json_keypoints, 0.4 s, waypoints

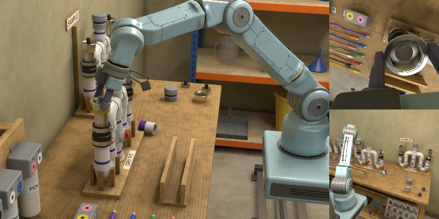R 646 344 288, 30 17 -94, 50 -87 0, 58. Base. Camera 317 1651 903, 11 -90 -42, -99 -14 3
{"arm": {"points": [610.3, 323.4, 401.1, 626.6, 378.0, 288.6, 665.1, 310.5, 288.2]}, "base": [0.0, 0.0, 0.000]}

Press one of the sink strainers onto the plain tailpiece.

{"arm": {"points": [614.0, 323.7, 386.9, 631.5, 372.3, 274.1, 662.7, 317.6, 272.9]}, "base": [0.0, 0.1, 0.000]}
